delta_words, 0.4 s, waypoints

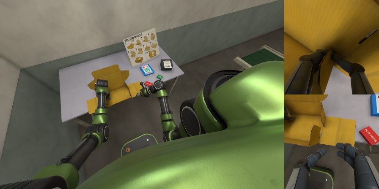R -19 720 433, -40 80 44, 77 3 64, 24, tips 0 -21 146, 12 20 147, -12 20 146. L -342 803 445, -1 93 37, -60 29 -75, 0, tips 0 5 141, 12 -9 145, -12 -7 145. Base. Camera 821, 0 87 50, 100 0 0

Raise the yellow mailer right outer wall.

R right 8 down 109 away 10 tipaway 12 ccw 2 tipleft 28 close 3t500501500i500498500m500499500 L down 12 near 2 tipaway 0t500479487i500522489m500520489 B500500500
